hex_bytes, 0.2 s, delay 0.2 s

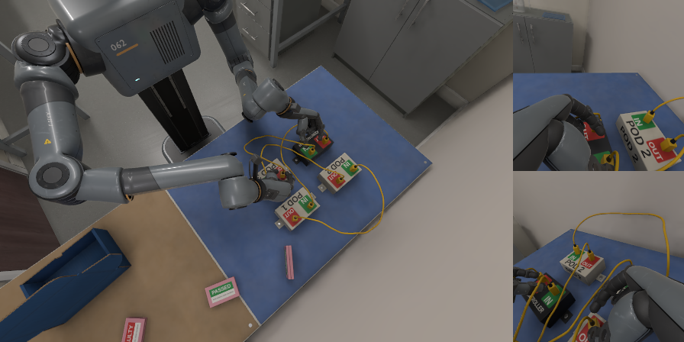R 72 695 236, 14 70 70, 87 24 -43, 7, tips 13 31 123, 25 64 125, 6 45 64, -14 43 56. L 180 697 357, 30 71 -64, -77 -22 -60, 25, tips 18 -18 123, 26 -74 125, 6 -44 74, -13 -40 67. Base. Camera 800, -1 94 33, 100 1 0

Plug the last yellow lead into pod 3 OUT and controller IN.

8C668C6DD800800800BF58008008008008008008007F58318027F282D8957C36227317BD8DABE3800800800800800800800800800800800800800800800
